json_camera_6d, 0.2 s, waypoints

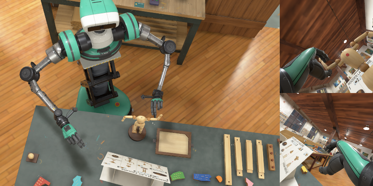R -348 298 1770, 49 82 30, 35 13 -93, 62, tips 15 8 125, 23 85 126, 7 85 125, -10 40 66, -22 39 60. L 92 136 1894, 0 90 -44, 15 43 89, 33, tips 15 -23 124, 24 -71 126, 7 -71 126, -10 -40 66, -21 -39 59. Base. Camera 2926, 11 -43 -90
{"right": {"position": [-0.348, 0.298, 1.770], "rotation": [0.800, -0.559, 0.217, 0.346, 0.134, -0.929], "gripper": 0.062, "thumb": [0.015, 0.008, 0.125], "index": [0.023, 0.085, 0.126], "middle": [0.007, 0.085, 0.125], "ring": [-0.010, 0.040, 0.066], "little": [-0.022, 0.039, 0.060]}, "left": {"position": [0.092, 0.136, 1.894], "rotation": [-0.989, 0.061, 0.136, 0.149, 0.431, 0.890], "gripper": 0.033, "thumb": [0.015, -0.023, 0.124], "index": [0.024, -0.071, 0.126], "middle": [0.007, -0.071, 0.126], "ring": [-0.010, -0.040, 0.066], "little": [-0.021, -0.039, 0.059]}, "base": [0.000, 0.000, 0.000]}

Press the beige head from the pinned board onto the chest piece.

{"right": {"position": [-0.446, 0.320, 1.786], "rotation": [0.894, -0.420, 0.155, 0.281, 0.258, -0.924], "gripper": 0.062, "thumb": [0.015, 0.008, 0.125], "index": [0.023, 0.084, 0.126], "middle": [0.007, 0.086, 0.126], "ring": [-0.010, 0.040, 0.066], "little": [-0.022, 0.039, 0.060]}, "left": {"position": [0.093, 0.132, 1.896], "rotation": [-0.988, 0.060, 0.140, 0.152, 0.436, 0.887], "gripper": 0.033, "thumb": [0.015, -0.023, 0.124], "index": [0.024, -0.071, 0.126], "middle": [0.007, -0.071, 0.126], "ring": [-0.010, -0.040, 0.066], "little": [-0.021, -0.039, 0.059]}, "base": [0.000, 0.000, 0.001]}
